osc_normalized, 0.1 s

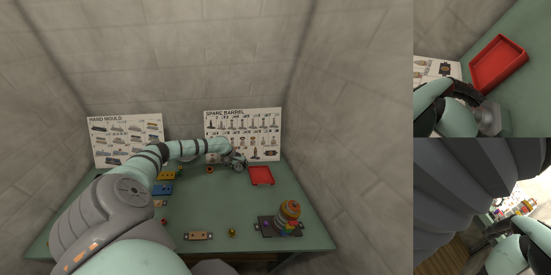R 155 -175 13, 24 27 -93, 51 78 36, 81, tips 13 -10 103, 18 89 104, 3 90 105. L 540 311 22, 0 0 -100, -82 57 0, 48, tips 13 -9 104, 20 -70 105, 5 -69 105. Base. Head 45 36. Camera 91 63 637, 53 57 -63, 70 -71 -5

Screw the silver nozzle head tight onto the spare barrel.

[0.000, 0.000, 0.000, 0.000, 0.000, 0.000, -1.00, 0.000, 0.000, 0.000, 0.000, 0.000, 0.000, 0.000, 0.000, 0.000, 0.000, 0.000, 0.000, 0.000, 0.000, 0.000, -0.11, 0.000, 0.000, 0.000, 0.000, 0.008, 0.000, 0.000, 0.009, 0.000, 0.000, 0.000, 0.000, 0.000, 0.000]
